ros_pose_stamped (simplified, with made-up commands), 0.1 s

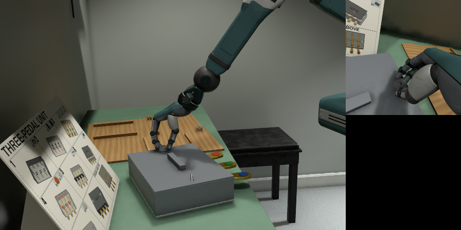R 334 579 870, -19 22 -96, 75 66 0, 16, tips 8 30 123, 25 59 125, 4 63 125. Base. Camera -714 862 1261, 92 -28 -27, -30 -95 -4
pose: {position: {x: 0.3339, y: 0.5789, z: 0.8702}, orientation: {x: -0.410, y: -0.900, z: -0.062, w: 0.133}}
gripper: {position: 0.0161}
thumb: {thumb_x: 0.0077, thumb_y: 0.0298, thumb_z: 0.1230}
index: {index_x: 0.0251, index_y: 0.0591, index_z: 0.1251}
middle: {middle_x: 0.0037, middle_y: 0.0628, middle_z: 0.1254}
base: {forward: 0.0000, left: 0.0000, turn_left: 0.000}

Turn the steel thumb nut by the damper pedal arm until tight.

pose: {position: {x: 0.3370, y: 0.5769, z: 0.8691}, orientation: {x: -0.417, y: -0.896, z: -0.062, w: 0.136}}
gripper: {position: 0.0201}
thumb: {thumb_x: 0.0071, thumb_y: 0.0267, thumb_z: 0.1230}
index: {index_x: 0.0256, index_y: 0.0621, index_z: 0.1251}
middle: {middle_x: 0.0032, middle_y: 0.0658, middle_z: 0.1254}
